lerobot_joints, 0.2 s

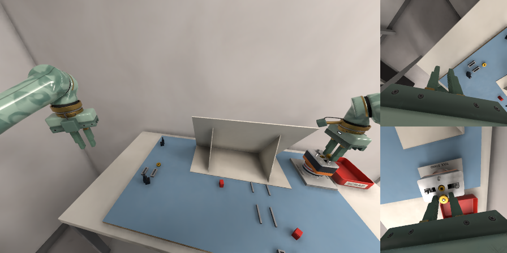R joints 115 72 -108 59 -120 109 -121, 473 -627 129, -1 0 -100, 95 -31 -1, 26. L joints 99 41 -69 76 140 -142 -76, 576 298 209, 0 0 -100, 25 -97 0, 20. Torso joints 285. Base. Head -8 31. Camera 177 -13 493, 85 -12 -52, -14 -99 0
{"right_j1.pos": 114.6, "right_j2.pos": 71.9, "right_j3.pos": -107.6, "right_j4.pos": 58.8, "right_j5.pos": -119.8, "right_j6.pos": 109.4, "right_j7.pos": -120.7, "right_grip.pos": 23, "left_j1.pos": 98.9, "left_j2.pos": 40.8, "left_j3.pos": -68.6, "left_j4.pos": 75.7, "left_j5.pos": 139.7, "left_j6.pos": -142.4, "left_j7.pos": -76.2, "left_grip.pos": 18, "t1.pos": 284.8, "forward.pos": 0.0, "left.pos": 0.0, "turn_left.pos": 0.0, "pan.pos": -8.0, "tilt.pos": 31.1}

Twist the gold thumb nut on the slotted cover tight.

{"right_j1.pos": 118.7, "right_j2.pos": 71.5, "right_j3.pos": -113.5, "right_j4.pos": 58.6, "right_j5.pos": -116.5, "right_j6.pos": 107.9, "right_j7.pos": -148.4, "right_grip.pos": 23, "left_j1.pos": 99.2, "left_j2.pos": 40.8, "left_j3.pos": -68.7, "left_j4.pos": 75.7, "left_j5.pos": 140.0, "left_j6.pos": -142.5, "left_j7.pos": -76.0, "left_grip.pos": 18, "t1.pos": 283.4, "forward.pos": 0.0, "left.pos": 0.1, "turn_left.pos": 0.0, "pan.pos": -8.0, "tilt.pos": 31.1}
